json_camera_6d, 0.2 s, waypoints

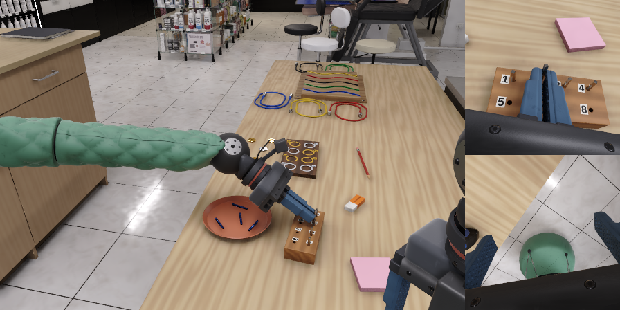R 203 188 357, 2 88 48, 58 38 -72, 110. L 159 123 798, 79 60 -8, -41 44 -80, 4. Camera 547, -2 -88 -48
{"right": {"position": [0.203, 0.188, 0.357], "rotation": [0.814, -0.288, 0.504, 0.581, 0.380, -0.720], "gripper": 0.110}, "left": {"position": [0.159, 0.123, 0.798], "rotation": [0.447, -0.662, -0.601, -0.414, 0.442, -0.796], "gripper": 0.004}}

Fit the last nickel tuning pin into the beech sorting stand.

{"right": {"position": [0.203, 0.188, 0.357], "rotation": [0.814, -0.289, 0.504, 0.580, 0.381, -0.720], "gripper": 0.110}, "left": {"position": [0.159, 0.125, 0.799], "rotation": [0.448, -0.662, -0.601, -0.413, 0.442, -0.796], "gripper": 0.000}}
